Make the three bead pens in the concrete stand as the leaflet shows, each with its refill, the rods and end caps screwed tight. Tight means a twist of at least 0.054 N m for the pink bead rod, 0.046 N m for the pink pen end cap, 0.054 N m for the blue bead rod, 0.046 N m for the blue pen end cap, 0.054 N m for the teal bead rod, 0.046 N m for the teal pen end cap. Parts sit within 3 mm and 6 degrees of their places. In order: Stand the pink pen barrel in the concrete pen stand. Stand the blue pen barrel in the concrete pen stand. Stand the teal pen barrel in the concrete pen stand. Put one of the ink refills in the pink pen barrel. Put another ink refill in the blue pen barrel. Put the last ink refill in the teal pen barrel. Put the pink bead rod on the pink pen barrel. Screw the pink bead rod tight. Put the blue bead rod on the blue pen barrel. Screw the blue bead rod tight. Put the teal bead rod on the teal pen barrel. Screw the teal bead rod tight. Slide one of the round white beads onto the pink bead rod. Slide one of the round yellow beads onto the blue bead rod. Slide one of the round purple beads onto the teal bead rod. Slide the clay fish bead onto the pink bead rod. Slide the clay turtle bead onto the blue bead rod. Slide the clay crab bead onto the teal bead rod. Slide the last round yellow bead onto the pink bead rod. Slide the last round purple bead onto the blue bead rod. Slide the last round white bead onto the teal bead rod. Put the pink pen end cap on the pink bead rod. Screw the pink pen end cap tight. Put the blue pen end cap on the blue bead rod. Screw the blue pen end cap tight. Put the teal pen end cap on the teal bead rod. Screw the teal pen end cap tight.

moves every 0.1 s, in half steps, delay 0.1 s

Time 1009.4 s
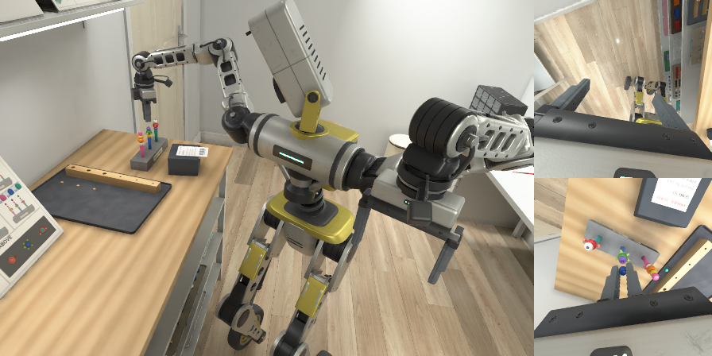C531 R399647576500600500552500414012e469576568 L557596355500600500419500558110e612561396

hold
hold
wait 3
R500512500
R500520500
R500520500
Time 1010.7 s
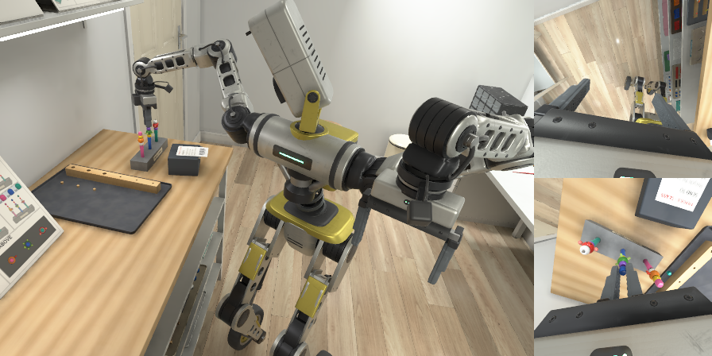C531 R400652576500600500552500415012e468578569 L557596355500600500419500558110e612561396

R500506502500516500500
R501510504500536500500
R501510504500566500500
R500510502500590500500e491486490
R500504502500600500500
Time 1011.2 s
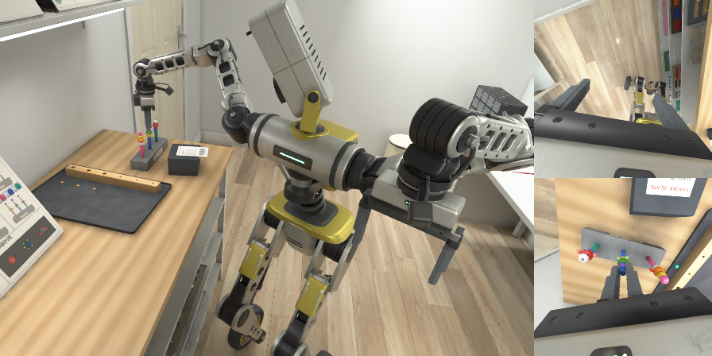C531 R400653577500600500520500402012e467575567 L557596355500600500419500558110e612561396

R500504500500602500500
R500504500500604500500
R500504500500604500500
R500504502500602500500
R500504502500602500500
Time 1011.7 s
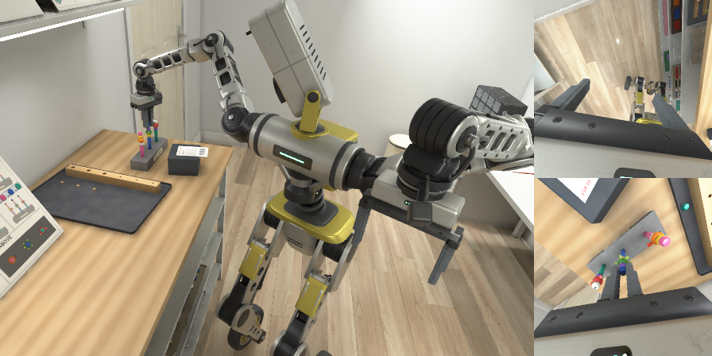C531 R400653577500600500433500426012e464569561 L557596355500600500419500558110e613561396

R500504500500604500500
R500504500500604500500
R500504500500604500500e480486474
R500504500500604500500
R498504500500602500500
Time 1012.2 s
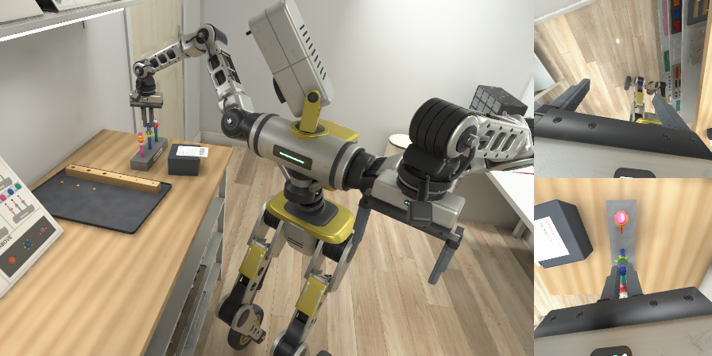C531 R400653577500600500402499520012e459564553 L557596355500600500419500558110e612562396

R498504500500602500500
R500504500500604500500
R500504500500604500500
R500504500498604500500
R498504500500596500500e477496472
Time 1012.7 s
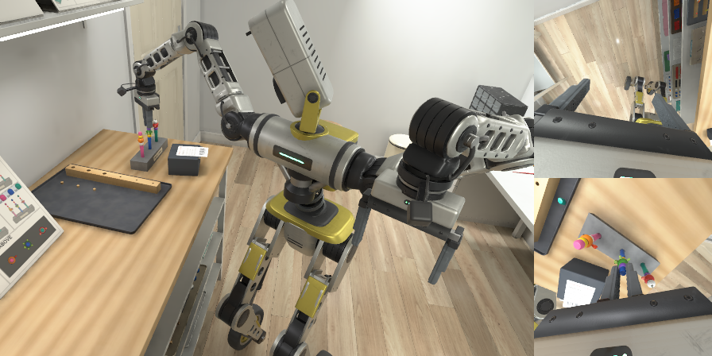C531 R400653577500600500450500586012e452560544 L557596355500600500419500558110e612562396

R498504500500562500500
hold
hold
hold
R500500498500484500511
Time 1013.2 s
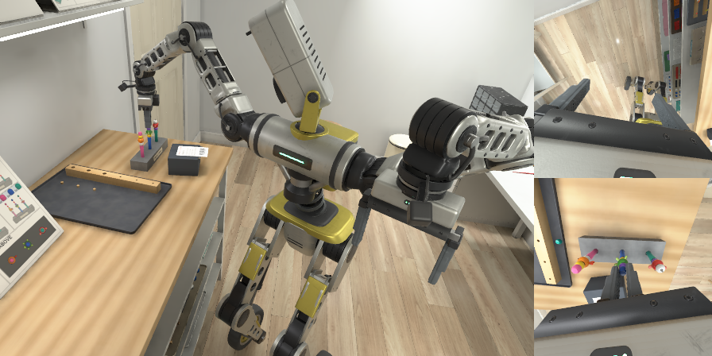C531 R400653577500600500484500599012e450560542 L557596355500600500419500558110e612561396

R500496498500462500500
R500496500500430500500
R500496500500404500500
R498500500500392500500
R500500500500390500500
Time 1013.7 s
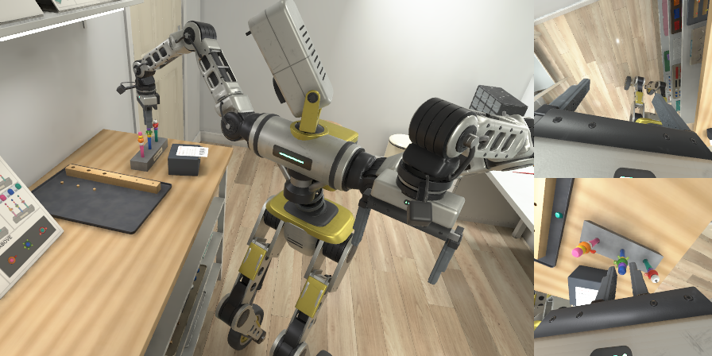C531 R400653577500600500433500575023e455561548 L557596355500600500419500558110e612561396

R500500500500390500500
R500500500500390500500
R500500500500390500500e527522539
R500500500500388500500
R500500500500388500500
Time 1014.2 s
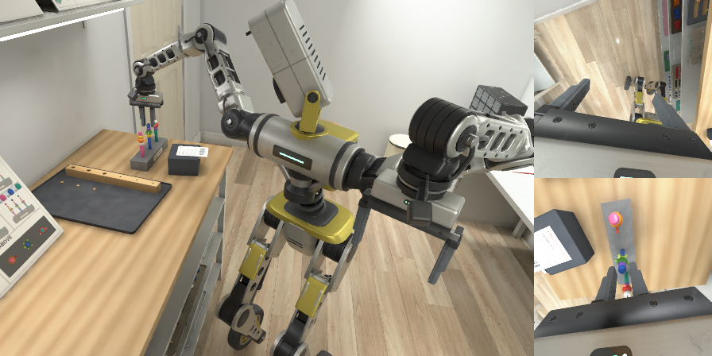C531 R400653577500600500402500482023e462566558 L557596355500600500419500558110e612561396

R500502500500390500500
R500502500500390500500
R500500500500390500500
R500500500500390500500
R500500500500388500500
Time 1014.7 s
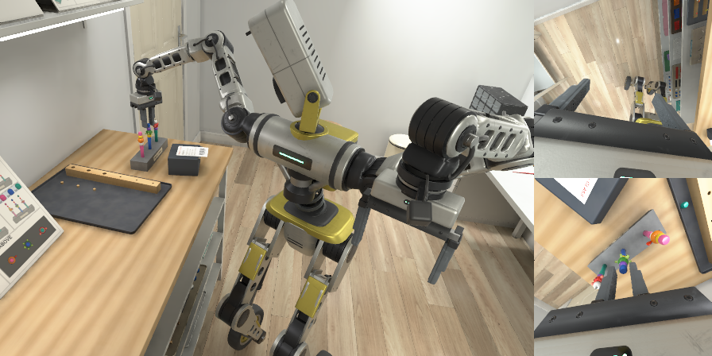C531 R400653577500600500473500404023e466573565 L557596355500600500419500558110e612561396

R500500500500388500500
R500500500500390500500
R500500500500390500500e511532522
R500500500500388500500
R500500500500388500500
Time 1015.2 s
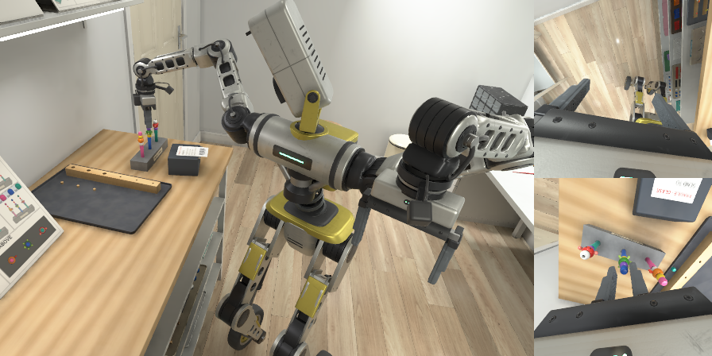C531 R400653577500600500560500420023e470580570 L557596355500600500419500558110e612561396

R500500500500390500500
R500500500500390500500
R500500500500390500500
R500502500500388500500
R500502500500388500500
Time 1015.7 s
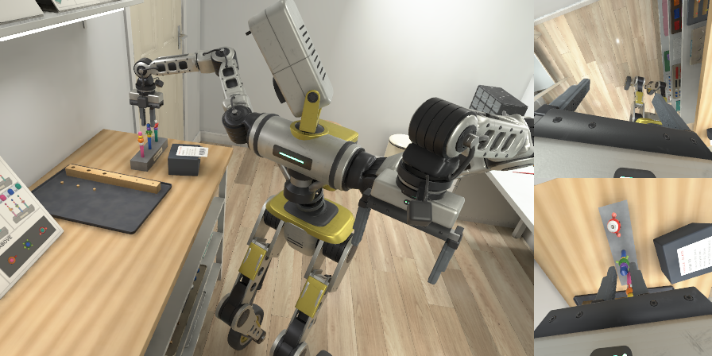C531 R400653577500600500600500509023e471586573 L557596355500600500419500558110e612561396

R500500500502388500500
R500500500502390500500e502522508
R500500498500390498500
R500500500500396498500
R500500500500434500500
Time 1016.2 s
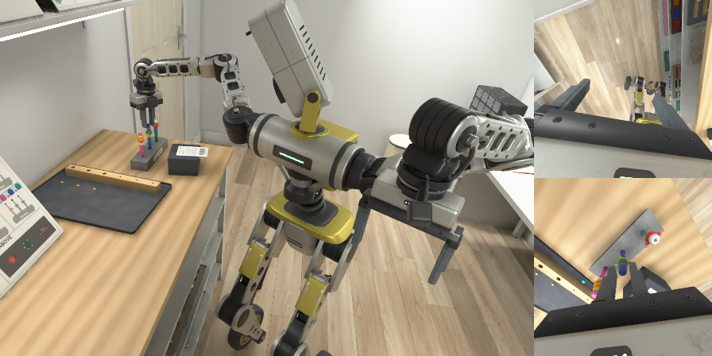C531 R400653577500600500544500590023e471591575 L557596355500600500419500558110e612562396

R500500500500476500500
R500500500500496500500
hold
R500500500500500500486
hold
